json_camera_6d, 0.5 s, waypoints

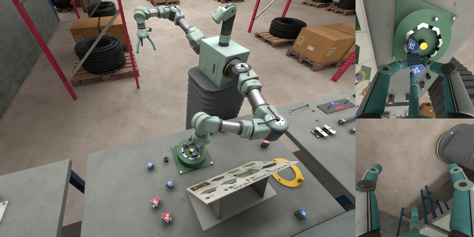R -269 -573 1295, 0 69 73, 42 66 -62, 142, tips 0 -82 147, 71 41 147, -71 41 147. L 117 146 847, 6 54 84, -89 -35 29, 26, tips 0 24 148, 15 -12 147, -15 -12 147. Base. Camera 1702, 0 -69 -73
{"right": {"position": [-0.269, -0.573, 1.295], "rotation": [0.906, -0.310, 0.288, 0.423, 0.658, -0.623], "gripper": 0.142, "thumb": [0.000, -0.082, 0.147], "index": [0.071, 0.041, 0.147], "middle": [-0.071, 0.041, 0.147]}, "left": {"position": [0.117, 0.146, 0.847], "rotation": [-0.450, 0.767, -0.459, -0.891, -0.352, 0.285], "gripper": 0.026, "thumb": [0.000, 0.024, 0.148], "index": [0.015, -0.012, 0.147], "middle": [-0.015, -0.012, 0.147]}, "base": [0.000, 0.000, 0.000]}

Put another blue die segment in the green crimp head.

{"right": {"position": [-0.269, -0.573, 1.295], "rotation": [0.906, -0.311, 0.287, 0.423, 0.658, -0.623], "gripper": 0.142, "thumb": [0.000, -0.082, 0.147], "index": [0.071, 0.041, 0.147], "middle": [-0.071, 0.041, 0.147]}, "left": {"position": [0.118, 0.155, 0.857], "rotation": [-0.447, 0.769, -0.456, -0.892, -0.347, 0.288], "gripper": 0.011, "thumb": [0.000, -0.002, 0.135], "index": [0.010, 0.007, 0.141], "middle": [-0.010, 0.007, 0.141]}, "base": [0.000, 0.000, 0.001]}
